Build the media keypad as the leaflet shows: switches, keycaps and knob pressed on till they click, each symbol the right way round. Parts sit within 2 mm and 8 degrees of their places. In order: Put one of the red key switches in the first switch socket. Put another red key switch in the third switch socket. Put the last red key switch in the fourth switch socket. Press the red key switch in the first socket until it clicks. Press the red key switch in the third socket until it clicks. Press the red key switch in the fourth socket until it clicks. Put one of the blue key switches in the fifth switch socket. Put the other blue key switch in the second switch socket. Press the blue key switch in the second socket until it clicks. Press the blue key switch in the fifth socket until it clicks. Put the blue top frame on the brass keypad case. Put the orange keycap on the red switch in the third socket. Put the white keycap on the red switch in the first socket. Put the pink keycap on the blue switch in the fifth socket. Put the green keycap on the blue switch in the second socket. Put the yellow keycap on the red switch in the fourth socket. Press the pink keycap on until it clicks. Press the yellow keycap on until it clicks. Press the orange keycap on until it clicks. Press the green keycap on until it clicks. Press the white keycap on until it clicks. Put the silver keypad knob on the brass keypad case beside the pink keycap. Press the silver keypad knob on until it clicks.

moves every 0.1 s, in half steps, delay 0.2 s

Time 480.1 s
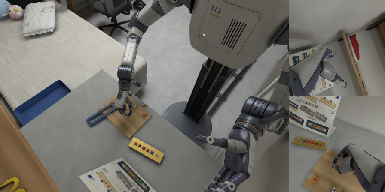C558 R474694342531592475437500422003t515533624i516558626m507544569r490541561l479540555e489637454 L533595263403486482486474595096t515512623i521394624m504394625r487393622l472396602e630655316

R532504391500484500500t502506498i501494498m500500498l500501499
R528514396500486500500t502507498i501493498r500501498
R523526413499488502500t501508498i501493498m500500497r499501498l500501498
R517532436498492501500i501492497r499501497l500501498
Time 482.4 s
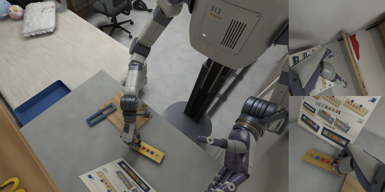C558 R487702305536591480452500412003t515533624i516558625m506544568r490541560l479541555e491648418 L533595263403486482486474595096t515512623i521394624m504394625r487393622l472396602e630655316

R500518500
R500512500
R501506498499502502500
hold
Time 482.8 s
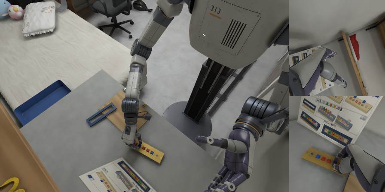C558 R487706305536591480452500412003t515533624i516558625m506544568r490541560l479541555e492649417 L533595263403486482486474595096t515512623i521394624m504394625r487393622l472396602e630655316

hold
Rt500506499i501495499m500500499
Rt500507498i501494498r500500499l500500499
Ri501493498m500500498r500501498
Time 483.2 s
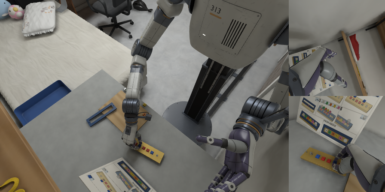C558 R487706305535592480451499413003t516533624i516558625m506544568r490541560l479541555e492649417 L533595263403486482486474595096t515512623i521394624m504394625r487393622l472396602e630655316

Rt500508498i501493498m500500497l500501498
Ri501492498r500501498l500501498
Rt500509498m500501498r500501498
Rm500501498r500501498l500500499
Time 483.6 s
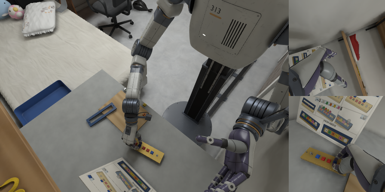C558 R487706305535592480451499413002t516533624i516557625m506544566r490542559l478541553e492650417 L533595263403486482486474595096t515512623i521394624m504394625r487393622l472396602e630655316

hold
R500500500
Rt500505499i500496499
Rt501500500i500499500m500500501
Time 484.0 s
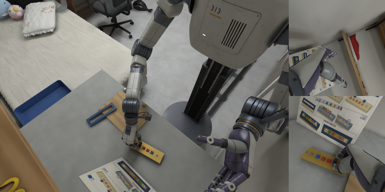C558 R487706305535592480451499413002t515533625i516557626m506545563r490543557l478541552e492650417 L533595263403486482486474595096t515512623i521394624m504394625r487393622l472396602e630655316

Rt500498500i500502500
Rt500496500i499504500
Rt500494499i499507499m500500502r500499502l500500502
Rm500498504r500498506l500499504
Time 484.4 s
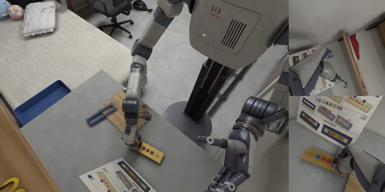C558 R487706305535592480451499413005t516532625i516558626m506545564r490543557l478541552e492650417 L533595263403486482486474595096t515512623i521394624m504394625r487393622l472396602e630655316

Rm500499503r500499504l500499503
Rt500502500i500501500m500498505r500500504l501498504
R500496500r500500502
R500492500m500499504l501499503
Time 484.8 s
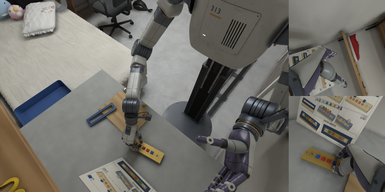C558 R487706305535592480451499413013t516526624i515564625m506544568r490542561l478540555e492650417 L533595263403486482486474595096t515512623i521394624m504394625r487393622l472396602e630655316

R500484500t499504500i500496500m500501504r500499503l500500503
R499474502r500499503l500500502
R500468500503498503500t499503500i500495500
R500470500504498507500t500503500i501495500
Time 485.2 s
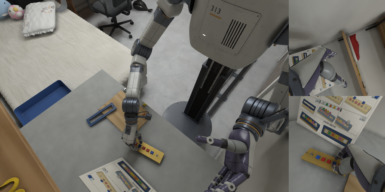C558 R487704305535592480451499413007t515531624i515563625m506543573r490541565l479539559e492649417 L533595263403486482486474595096t515512623i521394624m504394625r487393622l472396602e630655316

R502478499510500515500t500503500i500495500
R504490499514500523500t500503500i500495500
R505494497518500530500t500503500i501495500e507502477
R505498497519500535500t500503501i501495500
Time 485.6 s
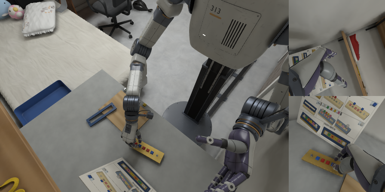C558 R487700305529594484452500413001t515534624i516557626m506543574r490540566l478539560e491649417 L533595263403486482486474595096t515512623i521394624m504394625r487393622l472396602e630655316

R503498497517500534500t500504500
R504500499516500530500t500505500i500497499
R502500501513500520500t500506500
R502500499509498513500t500502499i500496499
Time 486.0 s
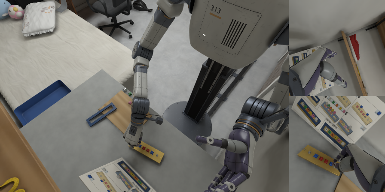C558 R487699305508600495452499412000t515538625i517552626m506543574r490540566l478539560e493650413 L533595263403486482486474595096t515512623i521394624m504394625r487393622l472396602e630655316

Rt501504498i501494498m500500498r500500498l500500498
R500500500m500500497r500500497l501500497
Rm500500497
Rm500500497r500500497l501501498
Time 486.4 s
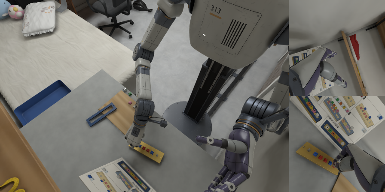C558 R487699305500600500452500412000t515539624i517551625m506544573r490541565l478539559e494650410 L533595263403486482486474595096t515512623i521394624m504394625r487393622l472396602e630655316

Rm500500497r500501498
Rl500501499
Rl500500499
Rm500500499r499500499l500500499
Rt500504499i501496499
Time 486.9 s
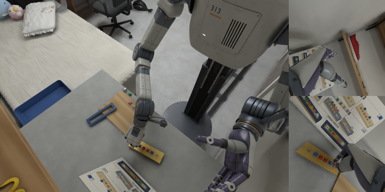C558 R487699305500600500452500412000t515539624i517550625m506544569r490541561l479540555e494650410 L533595263403486482486474595096t515512623i521394624m504394625r487393622l472396602e630655316

hold
hold
R504502499500502500500
R509504498
R509514496
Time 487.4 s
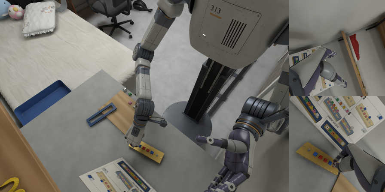C558 R487699305500600500452500412000t515539624i517550625m506544568r490541561l479540555e494650410 L533595263403486482486474595096t515512623i521394624m504394625r487393622l472396602e630655316

R505526497i500497499
R500536500
R499538502
R500530500i501497499
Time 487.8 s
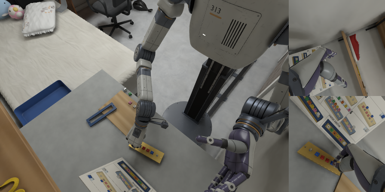C558 R488703305500600500452500412000t515539624i517550625m506544568r490541561l479540555e496651409 L533595263403486482486474595096t515512623i521394624m504394625r487393622l472396602e630655316

R501526502t500503499i501497499
Rt501506498i501495498
Rt502507497m500500499r500501499l500500499
R498510508m500501498r500501498
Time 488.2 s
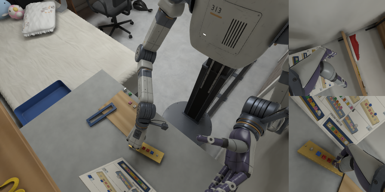C558 R489706304500600499452499412000t514538624i518548625m506544568r490541561l479540555e497651409 L533595264403486482486474596096t515512623i521394624m504394625r487393622l472396602e630655316

R498500508l500501499
R498486506t502509498i500495498
R503476503
R522476490t503511498i501495498m500500499r500500499l501500499
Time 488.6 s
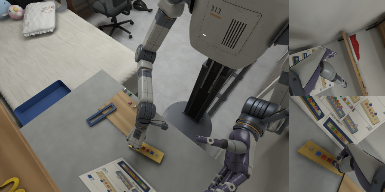C558 R489705304500600499452500412000t514538624i518547624m506545566r490542559l478541554e497651409 L533595263403486482486474595096t515512623i521394624m504394625r487393622l472396602e630655316

R547486474t502510498i500496499
R572496461t502509498i500498499m500499500l501500500e533510458
R582500455t502506499i500501500m500499503r500499502l500499502e539510453
R560504465t502511497i501492497
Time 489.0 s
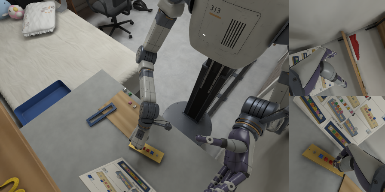C558 R494702302501600500452500413000t513539625i517549625m506545565r490542558l479541553e499652407 L532595264403486482486474596096t515512623i521394624m504394625r487393622l472396602e630655316

R535510481m500501499r500501500l500500499
R510520495t502505499i501495499m500501498r500501498
R502530501m500500499r500500499l501501500
R500528500t502504499i501496499m500499501r500500501l501500501
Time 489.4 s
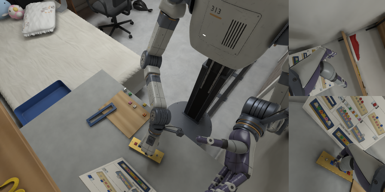C558 R504703296500600500452500413000t513541624i517551625m506544567r490542559l478540554e504653401 L533595263403486482486474595096t515512623i521394624m504394625r487393622l472396602e629655316

R499526502t502507497i501492497m500499502r500499502l501499502
R499524504t502509497i501493497m500500501r500500501l500500501
Ri501492497m500501499r500500499l500500499
R498514508
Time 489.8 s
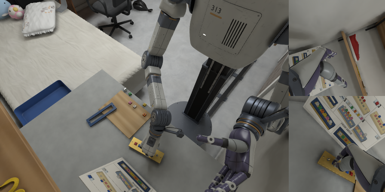C558 R504705295500600499452499412000t512539625i517548625m506543568r490541560l479540554e506653400 L533595264403486482486474596096t515512623i521394624m504394625r487393622l472396602e630655316

R498504508
R498484506m500500499
R498466506502500501500t504511497
R499460504t503503500i500502501m500499501r500500501l500500501
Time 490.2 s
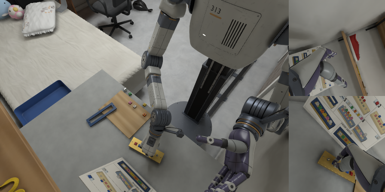C558 R504705296500600499452500412000t512539625i517548624m506544566r490541559l479540553e506654400 L533595263403486482486474595096t515512623i521394624m504394625r487393622l472396602e630655316

R499468502m500499504r500499503l500499503
R500484500i500502501m500499506r500499505l500499504
Rt503505499i500499500m500500505l501499504
Rt503509497i501495498l501500502
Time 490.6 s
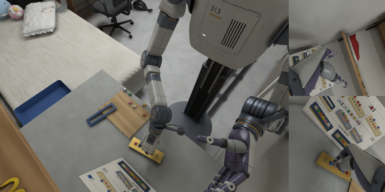C558 R504699296500600500452500412000t513539625i517550625m506543569r490541561l478540555e505653401 L533595264403486482486474596096t515512623i521394624m504394625r487393622l472396602e630655316

Rt503510497i501492497m500501498r500501498l501501499
Rt502502499i499500500m500500498
Ri499503501m499500500r499500500l500500499
Ri500503501m500500502r500499502l500499502
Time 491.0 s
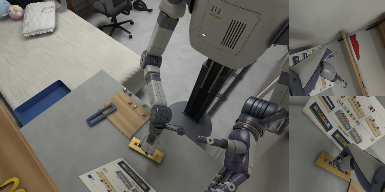C558 R504699296500600500452500412000t513539625i517548625m506544571r490541563l479540557e504653401 L533595263403486482486474595096t515512623i521394624m504394625r487393622l472396602e630655316

Rt502506498i501497499m500500502
Ri501497499l500500501
Rt501496501i500509502m500500507
Rt500477503i499528503m499507529
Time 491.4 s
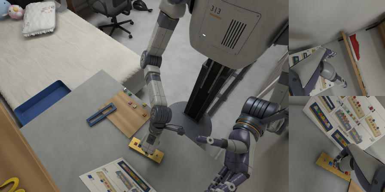C558 R504699296500600500452500412000t513540624i517551626m506544572r490540564l479539558e504653401 L533595263403486482486474595096t515512623i521394624m504394625r487393622l472396602e630655316

Rt500464502i503541501m499532547r500500501
Rt502460499i505538498m501556542r500500502l500500501
Rt502468496i506526496m501549522
Ri503514497
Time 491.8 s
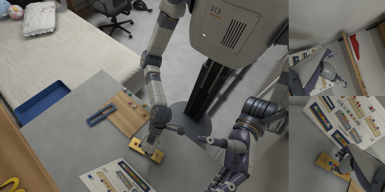C558 R504699296500600500452500412044t514514627i518585628m505561614r490540565l478539558e504653401 L533595263403486482486474595096t515512623i521394624m504394625r487393622l472396602e630655316

Rt500491498i502507498m500514500
hold
hold
R496490501500498500500t500509501i500488501m500490499
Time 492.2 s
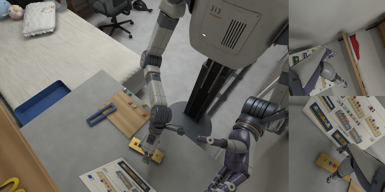C558 R504699296500600500452500412096t515488623i523605624m506604626r490540566l478539559e504653401 L533595263403486482486474595096t515512623i521394624m504394625r487393622l472396602e630655316

R490480507500496500500t500515501i500485501m500488499
R469474520500488500500t500514500i500487500m500489499
R450480537500478500500t500511500i500496500m500488500
R430488553500468500500t500504500i500497500m500495500r500500499e419470562
